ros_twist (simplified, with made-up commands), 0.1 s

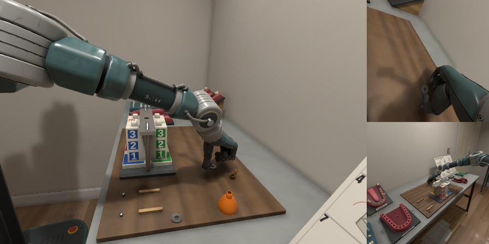R 649 -362 840, 0 0 -100, 90 44 0, 18, tips 17 24 107, 17 70 108, 6 43 74, -10 40 66, -21 39 60. Camera 378 -785 1151, 34 88 -34, 94 -35 5

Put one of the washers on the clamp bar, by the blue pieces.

twist: {linear: {x: -0.003, y: 0.003, z: -0.046}, angular: {x: 0.00, y: 0.00, z: 0.00}}
gripper: {position: 0.013}
thumb: {thumb_x: 0.000, thumb_y: 0.000, thumb_z: 0.000}
index: {index_x: 0.000, index_y: -0.024, index_z: 0.000}
middle: {middle_x: 0.000, middle_y: 0.000, middle_z: 0.000}
ring: {ring_x: 0.000, ring_y: 0.000, ring_z: 0.000}
little: {little_x: 0.000, little_y: 0.000, little_z: 0.000}
